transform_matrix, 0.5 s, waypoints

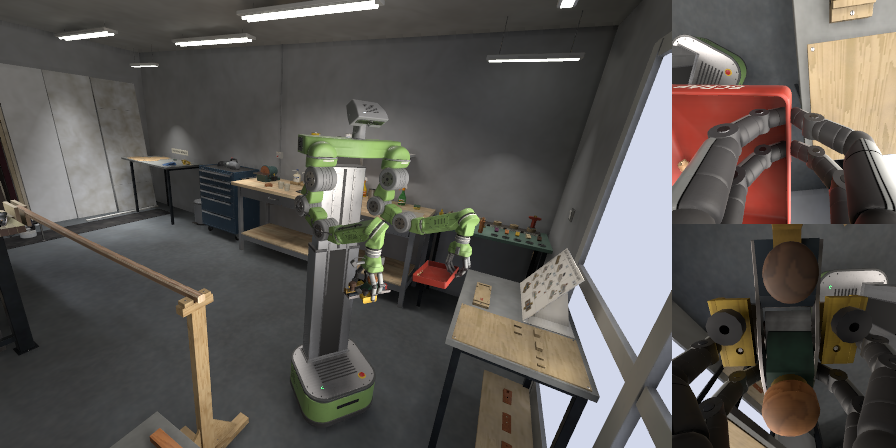R 436 -111 164, 0 0 -100, -100 1 0, 115, tips 18 -61 145, 18 70 146, -18 34 146, -18 -27 146. L 455 328 183, 0 0 -100, 89 45 0, 0, tips 18 10 144, 18 -2 143, -18 0 143, -18 12 144. Base. Camera 1290 -705 766, -85 42 -32, 42 90 8
right matrix: -0.005 -1.000 0.004 0.436 -1.000 0.005 0.004 -0.111 -0.004 -0.004 -1.000 0.164; gripper: 0.115; thumb: 0.018 -0.061 0.145; index: 0.018 0.070 0.146; middle: -0.018 0.034 0.146; ring: -0.018 -0.027 0.146
left matrix: -0.449 0.893 0.003 0.455 0.894 0.449 0.000 0.328 -0.001 0.003 -1.000 0.183; gripper: 0.000; thumb: 0.018 0.010 0.144; index: 0.018 -0.002 0.143; middle: -0.018 0.000 0.143; ring: -0.018 0.012 0.144
base: 0.000 0.000 0.000

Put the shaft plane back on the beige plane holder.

right matrix: -0.005 -1.000 0.005 0.434 -1.000 0.005 0.001 -0.109 -0.001 -0.005 -1.000 0.169; gripper: 0.100; thumb: 0.018 -0.018 0.142; index: 0.019 0.004 0.142; middle: -0.018 -0.018 0.120; ring: -0.017 0.017 0.122
left matrix: -0.449 0.894 0.003 0.453 0.894 0.449 -0.005 0.329 -0.005 0.001 -1.000 0.184; thumb: 0.018 -0.014 0.131; index: 0.017 0.035 0.111; middle: -0.019 0.037 0.109; ring: -0.017 -0.027 0.117
base: 0.110 0.109 0.273
